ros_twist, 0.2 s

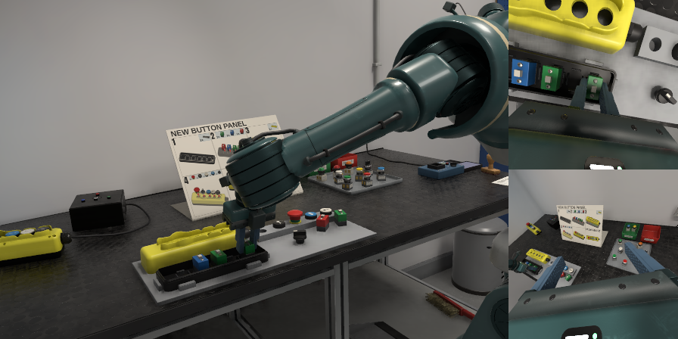R 428 -273 435, 82 35 -44, 39 -92 -1, 110. L 464 326 48, 29 -5 -96, -15 -99 0, 23. Base. Camera -307 857 459, 78 -58 -24, -60 -79 -7

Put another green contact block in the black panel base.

right_twist: {linear: {x: 0.000, y: 0.000, z: 0.000}, angular: {x: 0.00, y: 0.00, z: 0.00}}
right_gripper: {position: 0.110}
left_twist: {linear: {x: -0.005, y: -0.002, z: -0.056}, angular: {x: 0.00, y: 0.00, z: 0.00}}
left_gripper: {position: 0.012}
cmd_vel: {linear: {x: 0.000, y: 0.000}, angular: {z: 0.00}}
